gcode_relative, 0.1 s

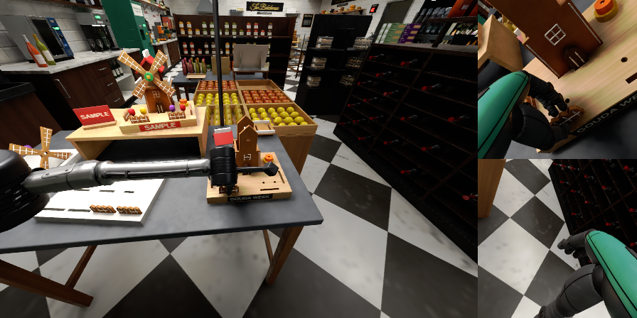R 278 -487 293, 1 0 -100, 78 -62 1, 96, tips 15 -12 123, 21 106 124, 4 106 125, -13 107 122, -28 104 102. L 501 -6 57, 4 4 -100, -100 1 -4, 16, tips 15 -31 125, 24 -62 126, 6 -62 125, -10 -41 62, -22 -39 56. Base. Head -4 30. Camera 163 -7 449, 77 -7 -63, -8 -100 1

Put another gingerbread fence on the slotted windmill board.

T2 G91 G1 X0.0 Y0.0 Z0.0 A0.0 B0.0 C0.0 S16.4
T2 M100 (ring) 0.1 -0.1 1.7
T2 M100 (little) -0.4 -1.4 1.4
